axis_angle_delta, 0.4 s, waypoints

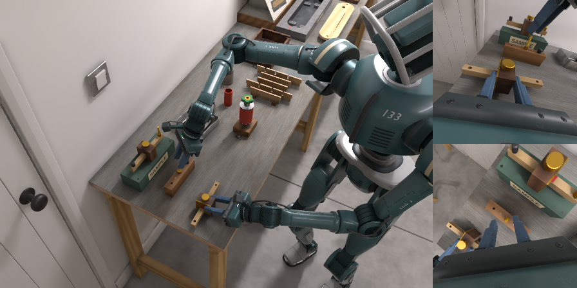R 551 -344 114, 37 -8 -92, -23 -97 -1, 34. L 534 -180 42, 45 -83 -34, -88 -48 0, 35. Base. Camera 932 402 1149, -38 -54 -75, -82 58 1

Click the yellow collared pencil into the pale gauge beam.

right position: 0.3 -0.2 -3.9; rotation: 0.86 0.48 0.19 1.1
left position: 0.1 0.0 -0.1; rotation: 0.66 0.45 0.60 0.1; gripper: 0.0
base: 0.0 0.0 0.0
